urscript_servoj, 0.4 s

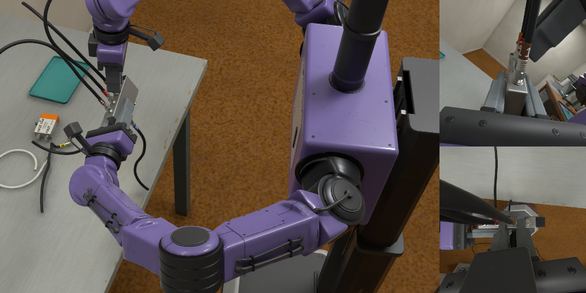R joints 140 9 53 79 -8 -94 71, 514 -17 1164, 6 5 -100, 10 -99 -4, 16. L joints 114 41 49 101 56 -57 97, 501 2 1110, -3 -100 0, -87 3 49, 24. Torso joints 764. Camera 231 833 2049, 4 -63 -78, -99 -11 4
servoj([2.4495, 0.1549, 0.9313, 1.3702, -0.1476, -1.6381, 1.2420]) # right
rq_move(213) # right
servoj([1.9886, 0.7216, 0.8472, 1.7630, 0.9806, -0.9934, 1.7008]) # left
rq_move(190) # left
set_torso([0.764])

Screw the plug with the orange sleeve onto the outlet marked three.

servoj([2.3561, 0.3475, 1.0849, 1.4782, -0.2479, -1.6011, 0.7342]) # right
servoj([1.9605, 0.7349, 0.8844, 1.7605, 0.9416, -0.9768, 1.4648]) # left
rq_move(254) # left
